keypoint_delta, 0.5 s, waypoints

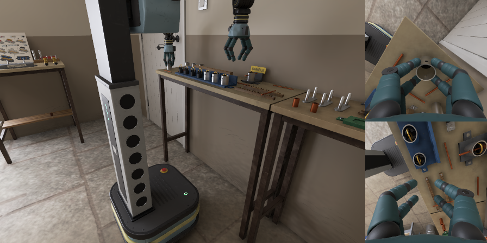R 239 102 877, -1 100 0, 96 1 27, 32, tips 19 -24 131, 19 24 131, -19 24 131, -19 -24 131. L -97 206 1424, 1 100 0, 27 0 96, 18, tips 19 16 130, 19 -18 131, -19 -15 131, -19 15 130. Base. Camera 1063, -1 43 90, 100 1 0

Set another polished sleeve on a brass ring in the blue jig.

R500500500495499499504499501t500500500i500499500m500500500r500500500 L512475473493500486508500512t500494498i500509497m500509497r500492497 B500500500
